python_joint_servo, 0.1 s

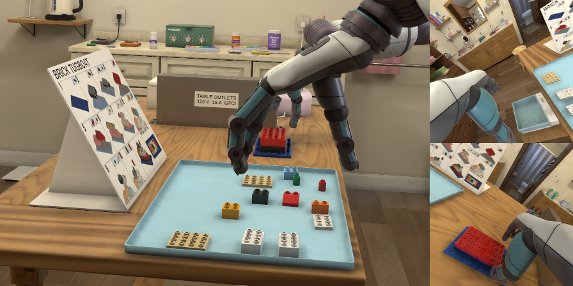R joints 144 72 -111 105 77 -52 30, 775 -421 70, -2 0 -100, 99 14 -2, 48, tips 21 12 153, 21 105 154, 9 55 91. L joints 104 98 -50 123 76 -78 46, 582 542 215, 0 0 -100, -94 -33 0, 119, tips 22 14 152, 30 -130 154, 6 -130 154. Torso joints 283. Base. Camera 458 1436 438, 24 -94 -23, -97 -26 4
right.servo_j([2.516, 1.256, -1.945, 1.826, 1.348, -0.912, 0.521])
right.gripper.move(0.048)
right.move_thumb(0.021, 0.012, 0.153)
right.move_index(0.021, 0.105, 0.154)
right.move_middle(0.009, 0.055, 0.091)
left.servo_j([1.820, 1.711, -0.875, 2.141, 1.332, -1.357, 0.806])
left.gripper.move(0.119)
left.move_thumb(0.022, 0.014, 0.152)
left.move_index(0.030, -0.130, 0.154)
left.move_middle(0.006, -0.130, 0.154)
torso.move(0.283)
base.move(0.000, 0.000, 0.000)

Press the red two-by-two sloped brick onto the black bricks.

right.servo_j([2.516, 1.255, -1.944, 1.825, 1.352, -0.912, 0.515])
right.gripper.move(0.046)
right.move_thumb(0.021, 0.013, 0.153)
right.move_index(0.021, 0.103, 0.154)
right.move_middle(0.009, 0.054, 0.092)
